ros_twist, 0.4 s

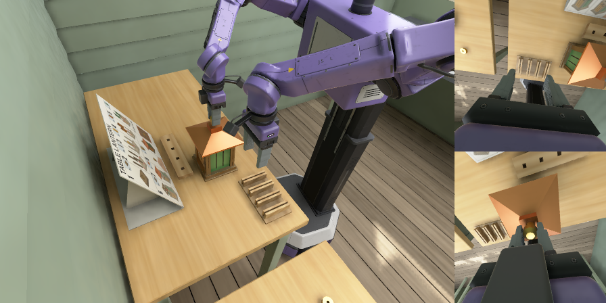R 522 12 236, 0 0 -100, 7 -100 0, 29. L 479 267 302, 0 0 -100, 14 -99 0, 60. Base. Camera 708 697 806, -23 -66 -72, -95 31 2

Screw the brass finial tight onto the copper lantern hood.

right_twist: {linear: {x: 0.000, y: 0.001, z: -0.003}, angular: {x: 0.00, y: 0.00, z: -2.18}}
right_gripper: {position: 0.025}
left_twist: {linear: {x: 0.000, y: 0.000, z: 0.000}, angular: {x: 0.00, y: 0.00, z: 0.00}}
left_gripper: {position: 0.060}
cmd_vel: {linear: {x: 0.000, y: 0.000}, angular: {z: 0.000}}
